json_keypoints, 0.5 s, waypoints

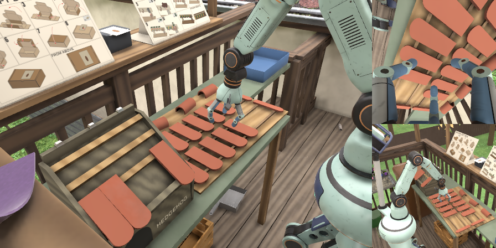R 421 -123 133, 17 -3 -99, 94 -29 17, 77, tips 0 -47 146, 40 23 147, -40 23 146. Base. Camera 166 743 728, 36 -74 -57, -91 -40 -4
{"arm": {"points": [400.6, -119.6, 251.0, 375.2, -109.0, 124.4, 466.7, -137.2, 141.1], "thumb": [0.0, -46.6, 146.2], "index": [40.5, 23.2, 146.8], "middle": [-40.3, 23.4, 146.4]}, "base": [0.0, 0.0, 0.000]}

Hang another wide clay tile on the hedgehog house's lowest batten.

{"arm": {"points": [453.9, -301.5, 201.5, 412.1, -286.7, 79.7, 505.4, -316.8, 83.5], "thumb": [0.0, -47.0, 146.2], "index": [41.0, 23.4, 146.8], "middle": [-40.5, 23.6, 146.5]}}
